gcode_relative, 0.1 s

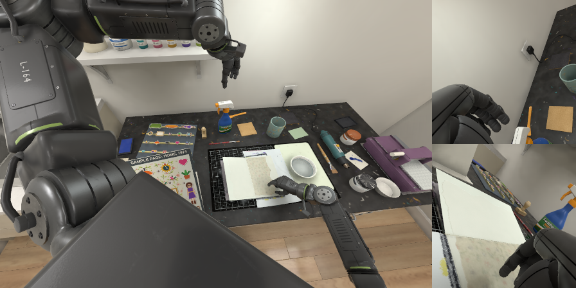R 441 -74 30, -1 30 -95, 17 94 29, 18, tips 12 18 104, 12 62 106, 5 36 62, -8 34 55, -18 33 50. L 517 233 433, 0 0 -100, -100 0 0, 49, tips 13 -9 105, 18 -71 106, 3 -70 105, -10 -71 102, -23 -73 92. Base. Head 31 54. Camera 115 39 695, 49 30 -81, 52 -85 0

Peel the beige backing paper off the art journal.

T1 G91 G1 X0.1 Y0.6 Z-0.7 A0.0 B0.0 C0.0 S17.3
T1 M100 (thumb) 0.3 1.8 -0.1
T1 M100 (index) 0.2 -1.3 0.1
T2 G91 G1 X0.0 Y0.0 Z0.0 A0.0 B0.0 C0.0 S49.9
